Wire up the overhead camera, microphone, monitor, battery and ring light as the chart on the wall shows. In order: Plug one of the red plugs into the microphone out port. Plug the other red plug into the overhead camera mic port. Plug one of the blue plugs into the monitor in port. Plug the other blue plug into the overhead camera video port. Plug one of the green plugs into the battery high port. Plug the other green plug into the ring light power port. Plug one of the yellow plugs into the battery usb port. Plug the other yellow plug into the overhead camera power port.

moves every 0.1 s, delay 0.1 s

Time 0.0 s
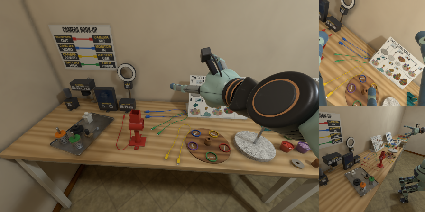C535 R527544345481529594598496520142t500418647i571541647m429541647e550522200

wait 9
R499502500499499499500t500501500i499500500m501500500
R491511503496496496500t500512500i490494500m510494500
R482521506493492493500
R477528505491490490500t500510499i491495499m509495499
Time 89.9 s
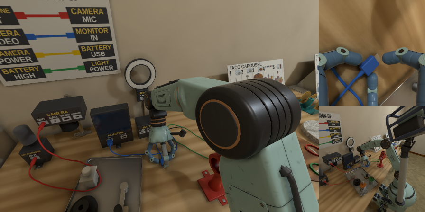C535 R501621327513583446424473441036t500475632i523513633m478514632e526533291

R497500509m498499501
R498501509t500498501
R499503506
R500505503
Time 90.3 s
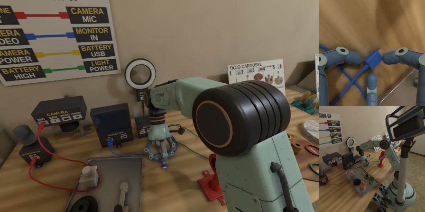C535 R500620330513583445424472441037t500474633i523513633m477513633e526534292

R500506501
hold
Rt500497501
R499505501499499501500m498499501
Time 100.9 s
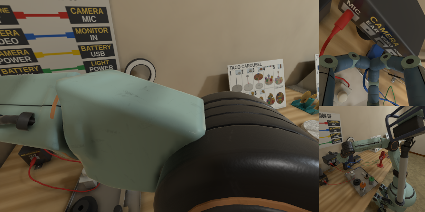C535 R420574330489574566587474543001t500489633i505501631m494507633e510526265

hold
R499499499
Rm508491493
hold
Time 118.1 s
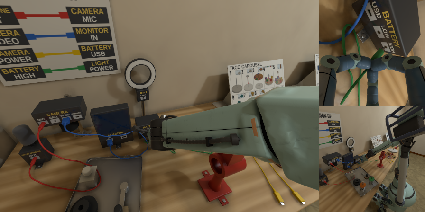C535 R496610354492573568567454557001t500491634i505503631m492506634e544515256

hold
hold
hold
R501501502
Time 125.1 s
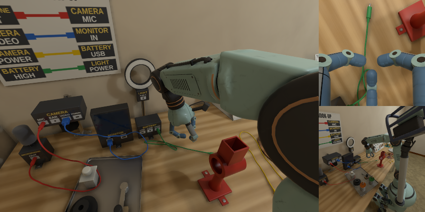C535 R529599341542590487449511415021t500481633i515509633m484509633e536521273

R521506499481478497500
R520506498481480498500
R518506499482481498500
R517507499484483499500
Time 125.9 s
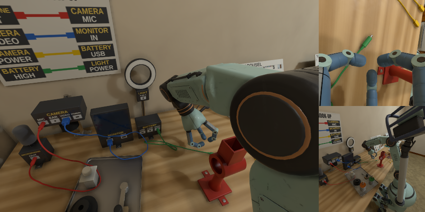C535 R545607339555579473497469405021t500481633i515509633m484509633e535524280

R506513499501498501500
hold
hold
R500500500
R501502500
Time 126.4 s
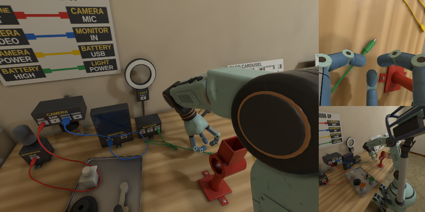C535 R546610339555580474499470405021t500481633i515509633m484509633e535524280

R507515499501501502500
R512527497502502505500
R512527496502502504500
R509520496
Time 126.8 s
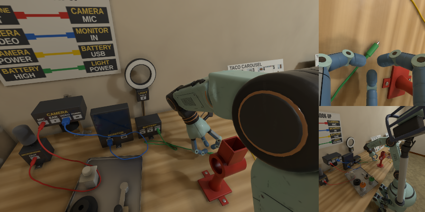C535 R549616339552582474499471404021t500481633i515509633m484509633e536524281

R504511498
hold
Rm500499500
hold
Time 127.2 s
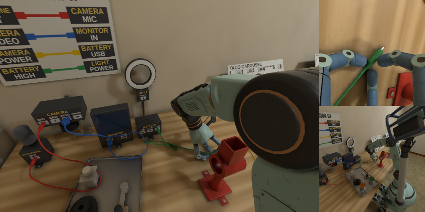C535 R551621338550583475498472404020t500482632i515509633m484510632e536525281

Rt500505501i495497500m504497500
hold
Rm504497500
R501502499t500504500i495497499m504497500
Rt500504500i499500500m504497500
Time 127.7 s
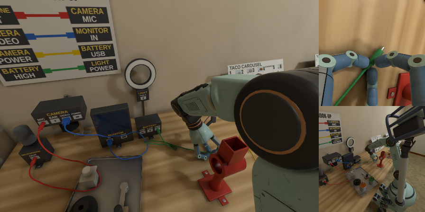C535 R551621338550583475498472404011t500487633i512507633m489507633e536525281

Rt500499500m504497500
Rt500501499i499499499m501499499
Rt500504497i494496497m505497496
hold
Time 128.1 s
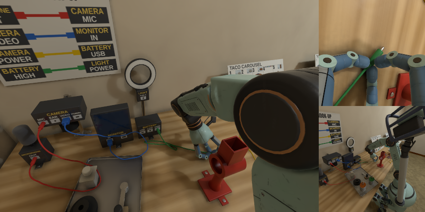C535 R551621338550583475498472404009t500487633i512507632m491506633e536525281

R500498500t500505497
R500493500i494497497m505496496
R500487500t500506496m506496495
R500482500t500506497i495497497m507496495
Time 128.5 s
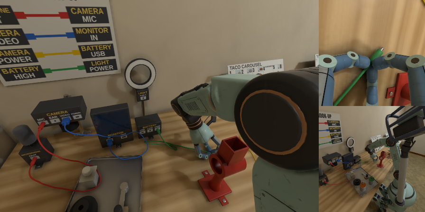C535 R551620338550583475498472404004t500489632i508504631m492506633e536524281

R500477499t500506497m507495495
R500475500
R500483500i496498498m507494494
R500494500
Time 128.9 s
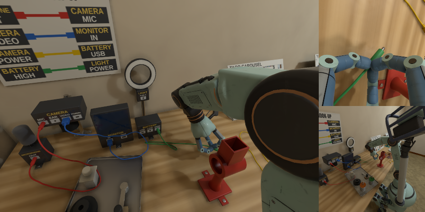C535 R551610338550583475498472404002t500490632i506503630m492506633e538522276

Rt500506496m508494494
hold
R499498500500501500500
R494485502500505500500
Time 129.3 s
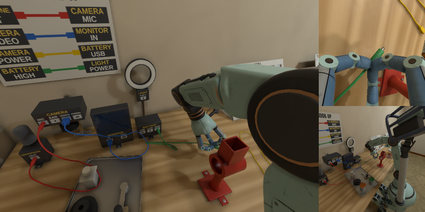C535 R551609338550583475498472404002t500490632i506503630m492506633e537522276

R489471504500509500500
R484466505501514502500i495497497
R480467504503518503500t500507495i494497496m509493492
R479472503504522504500t500508495m510492492
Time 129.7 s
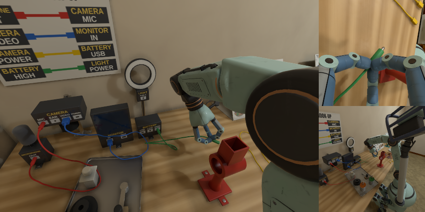C535 R546599339546584470486473405002t500490632i505503630m492506633e537522277

R478478503504524504500i493496495m511492491
R478482503504527504500t500509494
R476483504504529504500
R475483504505531504500
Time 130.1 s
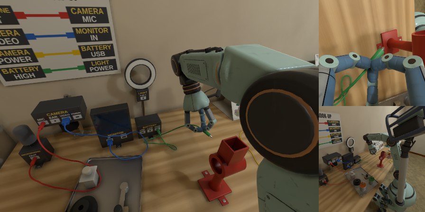C535 R536588340529588462455477414001t500490633i505503630m492506633e537524280

R476484504505532503500
R478487503503532501500
R478490502501532501500
R479493502499533501500
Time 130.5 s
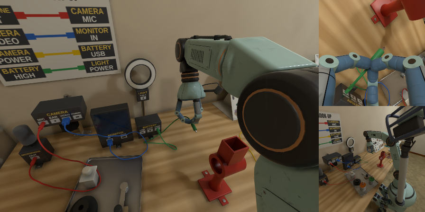C535 R524581342504592460418481447001t500491633i505503630m492506633e538525282

R480494502499533501500
R480495504499533500500
R480494505499533501500
R480493507500532501500
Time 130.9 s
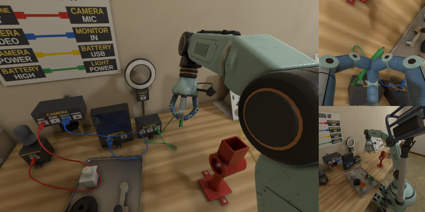C535 R514578343484591462402480493001t500491633i505503630m492506633e538524282

R480493507499533501500
R479494507499533502500
R479495507499533503500
R481497507499532503500
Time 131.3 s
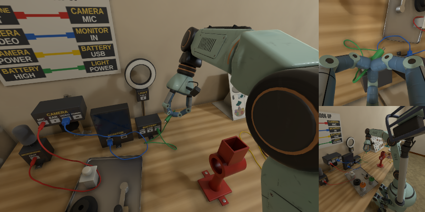C535 R506576346468590472409479535001t500491633i505503630m492506633e539523279

R484500507499532503500
R488501508500533502500
R491501509500533501500
R491501509501533501500
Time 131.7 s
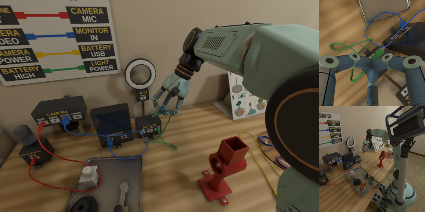C535 R498576351454589492442477578001t500491633i505503630m492506633e540519269

R489501509502532502500
R488500509503532504500
R486500508503532505500
R486501508501531505500
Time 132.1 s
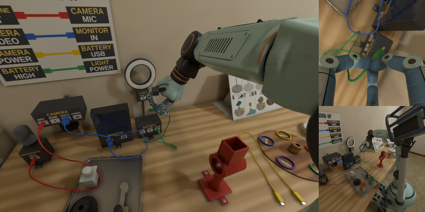C535 R493576356453586517487474595001t500491633i505503630m492506633e542516260

R487502509500531505500
R489503509501528504500
R491503508502525502500
R492501507503522501500
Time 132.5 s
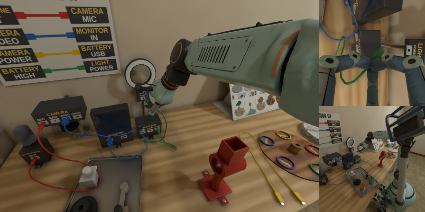C535 R488577360458584535526473593001t500491633i505503630m492506633e543515256

R492500506504519501500
R492500505503518501500t500508495i494497496m510493492
R492501505502518502500t500506496i496497497m508493493
R491501509503517502500
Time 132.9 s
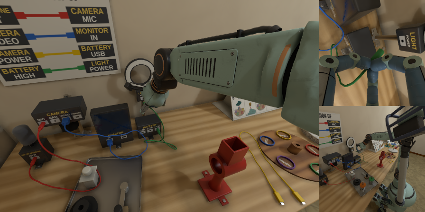C535 R485577363470581550553470580001t500491633i505503630m492506633e544515256

R489502515504516502500
R488504520504514502500
R489506522503510501500
R494504514502506501500
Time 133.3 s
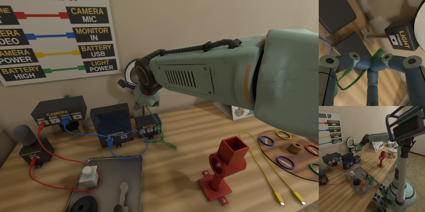C535 R480578370482578560572469562001t500491633i505503630m492506633e539517263

hold
R500499500501500500500
hold
hold
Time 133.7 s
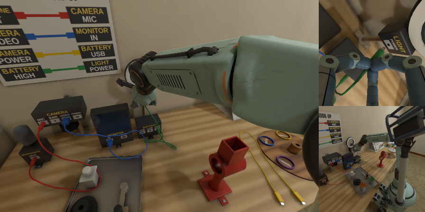C535 R479579373483577562574468559001t500491633i505503630m492506633e538517264

R502505507501500500500
R504508514502500501500
R503507511
hold
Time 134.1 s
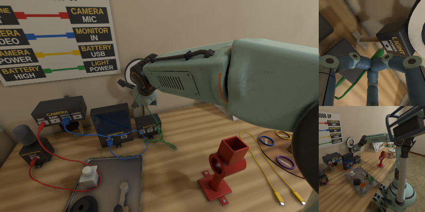C535 R480581376483576563574468559001t500491633i505503630m492506633e537518265

R501500500
hold
hold
R500501502
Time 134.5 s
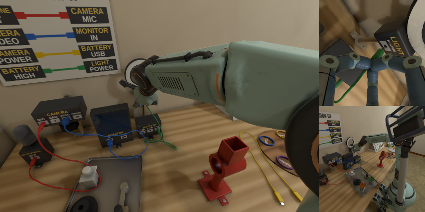C535 R480581377483575563574468559001t500491633i505503630m492506633e537518266

R501503504
R502504505
R502504506
R502505506
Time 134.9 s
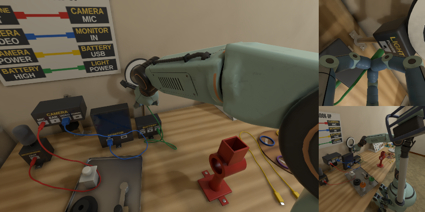C535 R481583379483575563574468559001t500491633i505503630m492506633e536518267

R501505505
R499502505
R497499507t500507495i495497496m510493492
R497499508t500508495i494496496
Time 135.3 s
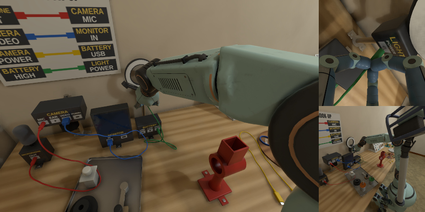C535 R481584381483575563574468559001t500490633i505503630m492506633e536519269

R496499509t500509494i493496495m512492490
hold
hold
R500501500
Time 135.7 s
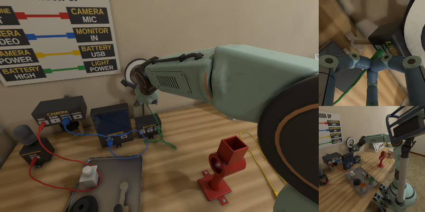C535 R480583382483576563574468559001t500490633i505503629m492506633e535520270

R501501497
hold
R501500498t500508495i494496496m511492491
Rt500509494i493496495m511492490
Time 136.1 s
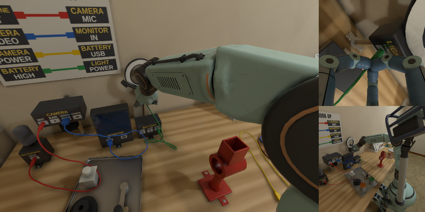C535 R480583382483575563574468559001t500491633i505503630m492506634e535519269

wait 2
R500500499t500505496i497498497m507494493
R500500500t500497498i504503501m498499497
Rt500491500i510506502m492502499
Rt500491501i510506503m491503500
R500498498t500494501i508505503
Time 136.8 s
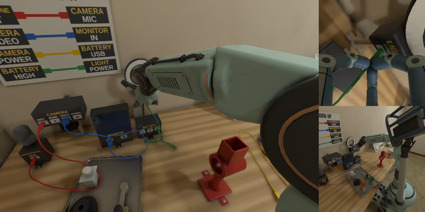C535 R480583382483575563574468559015t500483633i513508632m487508632e535519269

R501495496i504502501m497502500
R502490493i501500500
R503485489
R504479485
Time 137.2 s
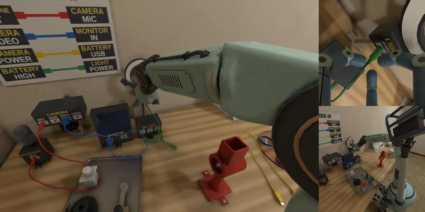C535 R481579379483575563574467559021t500481633i516509633m484509632e537518266

R505476483
R503485489
hold
R500500501
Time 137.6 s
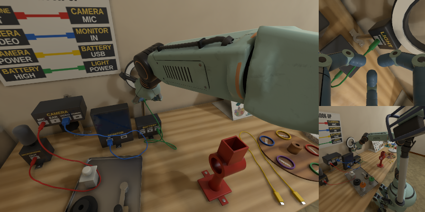C535 R482573374483575563574467559021t500481633i516509633m484509632e540516262

hold
R501500498500500499500
R506501492497497495500
R511501487495493491500
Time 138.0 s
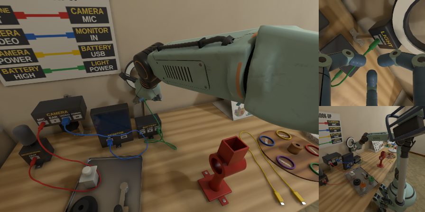C535 R483573373484576563573467560021t500481633i516509633m484509632e540516262

R513504487495488489500
R512508490494484488500
R512509492494481489500
R511509492495479490500
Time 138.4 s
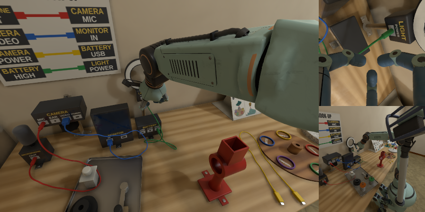C535 R489576367485584552550461577021t500481633i516509633m484509632e541516260

R511509491495477490500
R510509492495476490500
R511509493496475491500
R514510493496475492500
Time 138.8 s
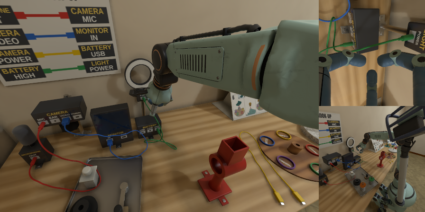C535 R493580364481589542519462590021t500481633i516509633m484509632e541516260

R518511493495475492500
R522511494495474492500
R526512494495474492500
R530514493494474493500
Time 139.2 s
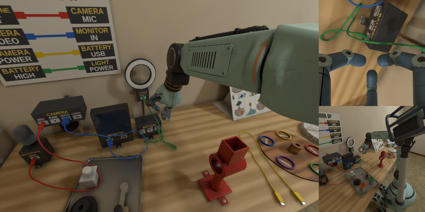C535 R503585360479594526474469591021t500481633i516509633m484509632e541516262

R535515491493474494500
R540515490492474494500
R544515487492474494500
R547515486491473495500
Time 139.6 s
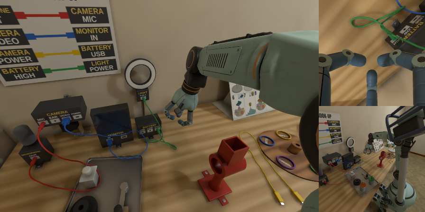C535 R517591356479597509443480579021t500481633i516509633m484509632e541517264

R549514484491473496500
R549514484492474497500
R549513481492474498500
R548512480491474499500
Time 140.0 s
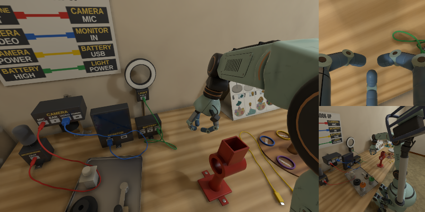C535 R538597348483598490415491552021t500481633i516509633m484509632e542518269

R548511478491475500500
R548510477491475500500
R546509475491476501500
R545508474490477502500
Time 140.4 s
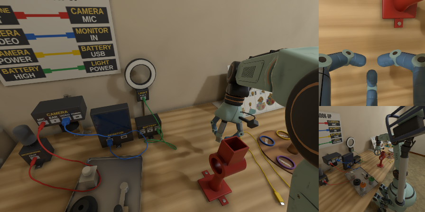C535 R559601338489596473402493519021t500481633i516509633m484509632e545520273

R545507471490477503500
R544506470489477504500
R541505468489478506500
R537505469489480507500
